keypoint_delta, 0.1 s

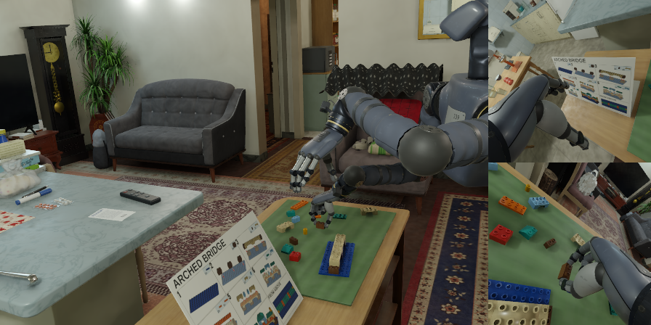R 232 705 1538, -5 100 4, -84 -7 54, 14, tips 15 27 124, 16 68 125, 6 44 63, -10 42 57, -22 41 51. L 153 397 1117, 0 100 0, 93 0 38, 96, tips 15 12 123, 21 -106 124, 4 -106 125, -13 -107 122, -28 -104 102. Base. Camera 792, -2 29 96, 100 6 0

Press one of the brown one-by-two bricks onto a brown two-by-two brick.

R544500486492499506511501485t502521494i502480494m500500500r499501499l500501500 L500500500499501499499501499 B500500500
